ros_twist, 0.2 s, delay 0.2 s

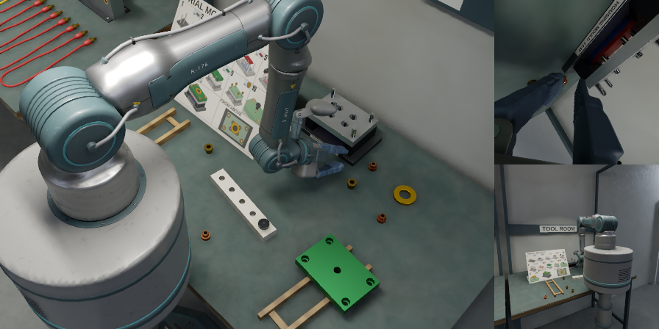R 622 -124 67, 83 -25 -51, 56 38 74, 24. Base. Camera -175 -593 1156, 43 44 -79, 71 -70 0

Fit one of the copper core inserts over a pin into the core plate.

twist: {linear: {x: -0.024, y: -0.083, z: -0.009}, angular: {x: -0.26, y: 0.66, z: -0.01}}
gripper: {position: 0.024}
cmd_vel: {linear: {x: 0.000, y: 0.000}, angular: {z: 0.00}}
